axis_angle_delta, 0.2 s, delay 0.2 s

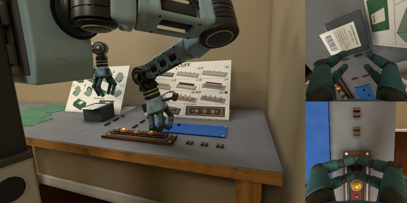R 355 -144 33, 12 -29 -95, -93 -36 -1, 3, tips 19 -9 109, 19 9 109, -19 8 109, -19 -9 109. L 397 294 141, 0 0 -100, 100 2 0, 40, tips 19 28 131, 19 -28 131, -19 -28 131, -19 28 131. Base. Camera -164 -610 293, 69 70 -20, 70 -71 -6

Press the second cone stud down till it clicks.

right position: -0.1 0.0 1.3; rotation: -0.93 -0.18 -0.32 1.7; gripper: 1.9; thumb: 0.0 -0.8 0.0; index: 0.0 0.8 0.0; middle: 0.0 1.1 0.1; ring: 0.0 -0.9 0.0
left position: 0.0 0.0 0.0; gripper: 4.0; thumb: 0.0 0.0 0.0; index: 0.0 0.0 0.0; middle: 0.0 0.0 0.0; ring: 0.0 0.0 0.0
base: 0.0 0.0 0.0
